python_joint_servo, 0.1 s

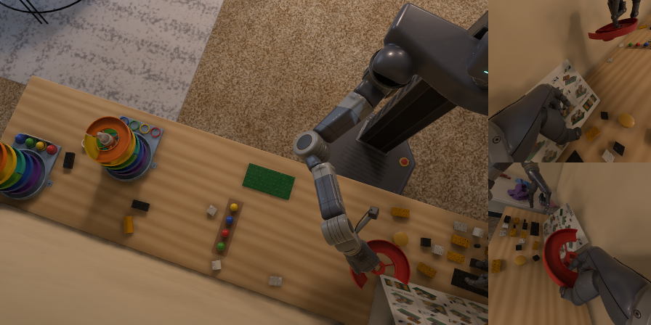R joints 14 76 -45 63 82 -92 -24, 554 -8 1048, -18 11 -98, 36 93 3, 20, tips 15 23 124, 16 70 125, 6 45 63, -10 43 55, -22 42 51. L joints 69 45 -35 107 68 -103 -5, 433 328 999, 2 -27 -96, -97 24 -9, 31, tips 15 -15 125, 14 -79 125, 6 -44 74, -10 -40 66, -21 -39 60. Torso joints 548. Base. Camera 720 -323 2250, -18 -11 -98, -50 87 0
right.servo_j([0.236, 1.331, -0.777, 1.092, 1.440, -1.601, -0.416])
right.gripper.move(0.020)
right.move_thumb(0.015, 0.023, 0.124)
right.move_index(0.016, 0.070, 0.125)
right.move_middle(0.006, 0.045, 0.063)
right.move_ring(-0.010, 0.043, 0.055)
right.move_little(-0.022, 0.042, 0.051)
left.servo_j([1.212, 0.792, -0.610, 1.876, 1.192, -1.789, -0.081])
left.gripper.move(0.031)
left.move_thumb(0.015, -0.015, 0.125)
left.move_index(0.014, -0.079, 0.125)
left.move_middle(0.006, -0.044, 0.074)
left.move_ring(-0.010, -0.040, 0.066)
left.move_little(-0.021, -0.039, 0.060)
torso.move(0.548)
base.move(0.000, 0.000, 0.000)

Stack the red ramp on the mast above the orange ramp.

right.servo_j([0.206, 1.403, -0.743, 0.986, 1.521, -1.716, -0.572])
right.gripper.move(0.005)
right.move_thumb(0.017, 0.043, 0.119)
right.move_index(0.018, 0.051, 0.120)
left.gripper.move(0.032)
left.move_middle(0.006, -0.043, 0.073)
left.move_ring(-0.010, -0.040, 0.065)
left.move_little(-0.021, -0.039, 0.059)
